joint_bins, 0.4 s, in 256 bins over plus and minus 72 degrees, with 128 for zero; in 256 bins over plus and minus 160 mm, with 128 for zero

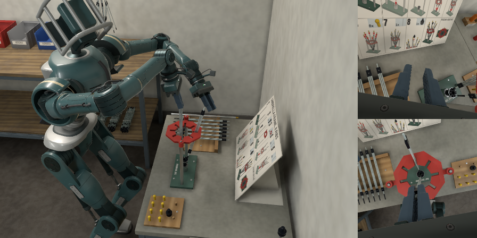R joints 113 18 -92 97 -82 87 69, 460 -7 360, 26 4 -96, 17 -99 0, 4. L joints 71 63 -78 111 -112 43 36, 542 196 229, 59 -43 -68, -38 -89 24, 21. Torso joints 371. Base. Camera 828 -1162 1149, -25 78 -58, 95 30 -2

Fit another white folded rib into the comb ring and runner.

127 128 127 129 127 127 129 0 129 106 115 105 113 159 161 49 128 128 128 128
